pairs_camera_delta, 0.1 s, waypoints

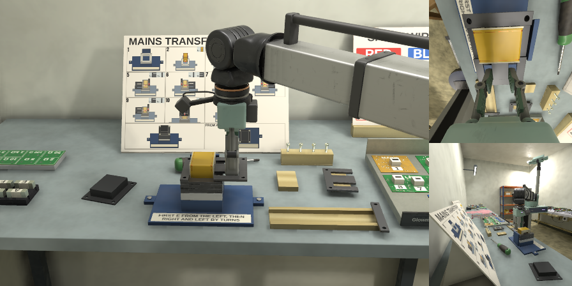R 35 39 914, 2 91 41, 6 -41 91, 31. Base. Camera 505, -2 -91 -41

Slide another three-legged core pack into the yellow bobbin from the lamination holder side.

position x=-15 y=-1 z=+1 grip=-31 | base forward=+0 left=+0 turn_left=+0.0
